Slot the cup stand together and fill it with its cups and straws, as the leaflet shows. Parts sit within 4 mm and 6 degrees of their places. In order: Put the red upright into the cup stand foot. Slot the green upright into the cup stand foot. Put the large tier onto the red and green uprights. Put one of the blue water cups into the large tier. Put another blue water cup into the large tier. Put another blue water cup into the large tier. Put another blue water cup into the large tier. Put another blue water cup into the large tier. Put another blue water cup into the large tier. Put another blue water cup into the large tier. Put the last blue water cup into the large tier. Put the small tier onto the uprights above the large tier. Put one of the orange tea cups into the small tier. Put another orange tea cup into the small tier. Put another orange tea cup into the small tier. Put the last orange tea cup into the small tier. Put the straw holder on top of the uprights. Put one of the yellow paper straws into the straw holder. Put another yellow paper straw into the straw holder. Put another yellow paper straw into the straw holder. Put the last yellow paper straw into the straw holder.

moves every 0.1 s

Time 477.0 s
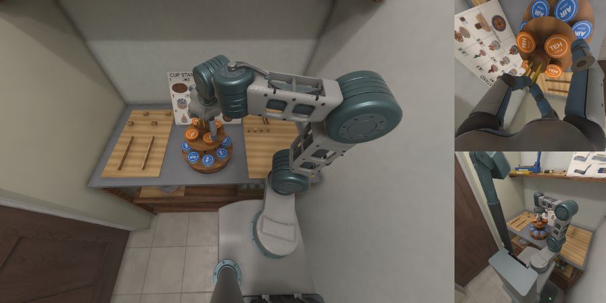C557 R477601359474584548413501451001t500490658i603500653m500511657r398500653e557545303

hold
Rt500503499m500495498
R500499500t500499500m500501500
Rt500498500m500502500
Rt500496500m500504500
Rt500489499i506500497m500510499r494500497
Rt500478499i513500492m500521499r486500492
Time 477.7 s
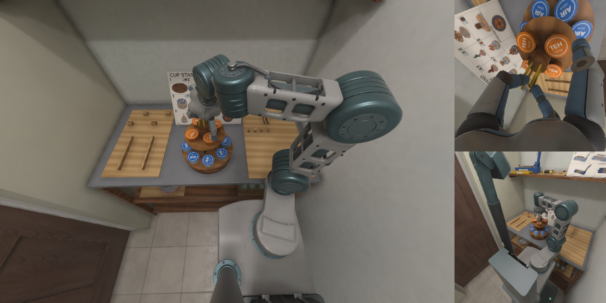C557 R477601359474584548413501451016t500482658i606500652m500518657r396500652e557545303

Rt500470500i516500489m500530500r484500490
Rt500472500i513500490m500528500r485500489
Ri510500492r490500492
Rr493500494
Ri504500497
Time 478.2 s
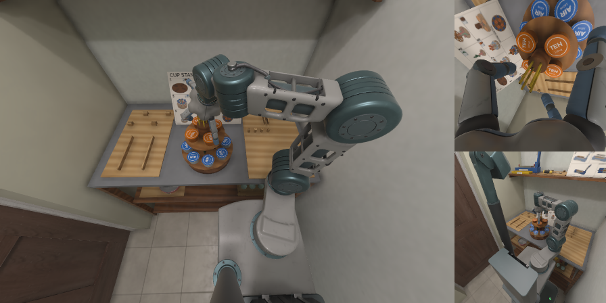C557 R477601359474584548413501451079t500450658i623500639m500549657r378500639e557545303

hold
hold
R500499500
R500496500
R500492500
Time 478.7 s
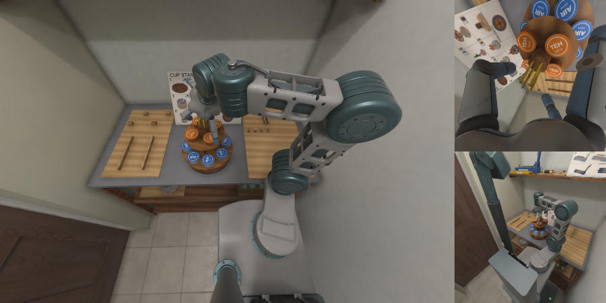C557 R477600359474584548413501451080t500450658i624500638m500549657r377500638e557545303

R500485500
R500478501
R503477500
R508482499
R518485499
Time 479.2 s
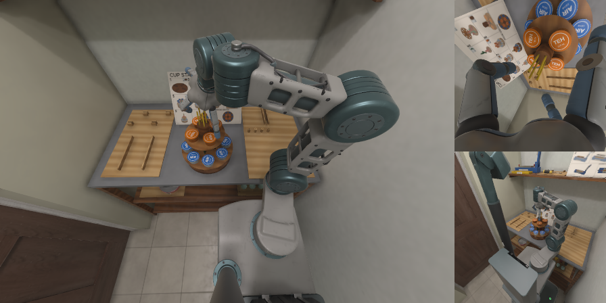C557 R479590359474584547413501451080t500450658i624500638m500549657r377500638e557545303

R529483498
R538481497
R542483494
R539487494
R531492495
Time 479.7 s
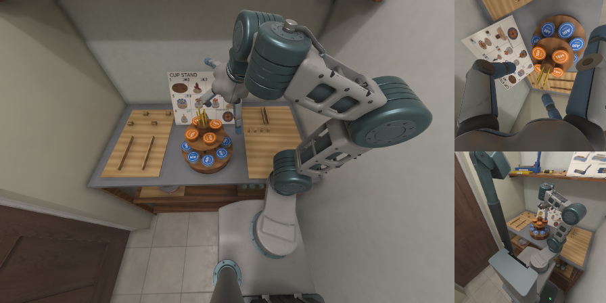C557 R498581357474584548413501451080t500450658i624500638m500549657r377500638e568546301

R520496497
hold
hold
hold
R500500500
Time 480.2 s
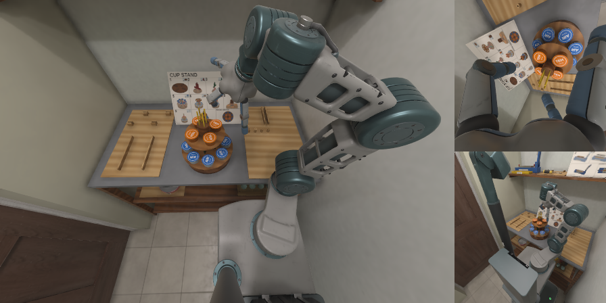C557 R502581356474584548413501451080t500450658i624500638m500549657r377500638e571547301

hold
hold
hold
hold
hold
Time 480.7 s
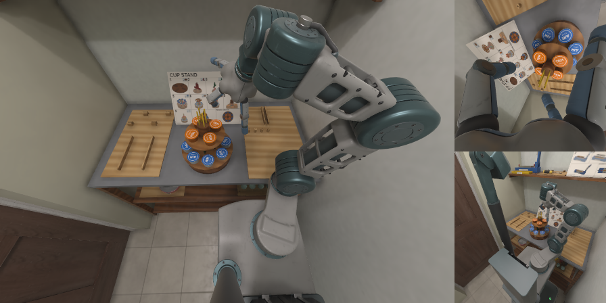C557 R502581356474584548413501451080t500450658i624500638m500549657r377500638e571547301

hold
hold
hold
hold
hold
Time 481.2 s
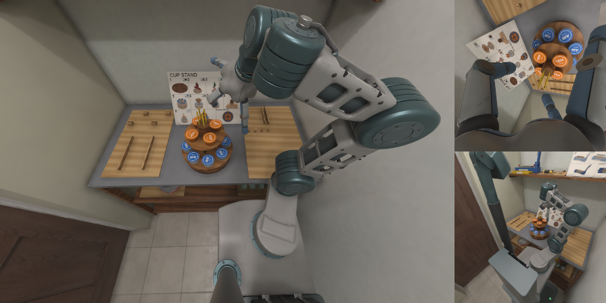C557 R502581356474584548413501451080t500450658i624500638m500549657r377500638e571547301

done
